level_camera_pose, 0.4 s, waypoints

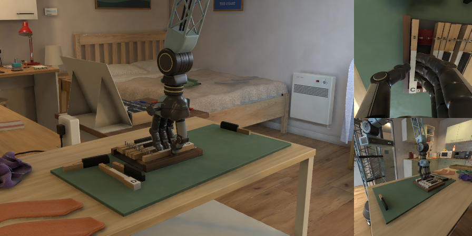R -22 412 1199, -6 100 7, -65 -9 76, 9, tips 0 -18 176, 30 15 178, 0 15 178, -30 14 179. Camera 473, 0 26 97, 100 0 0
R494603550494600507435491576009t500500500i500500500m500500500r500500500

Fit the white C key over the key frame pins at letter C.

R494603550495600506436492576013t500498500i500502500m500502500r500502500
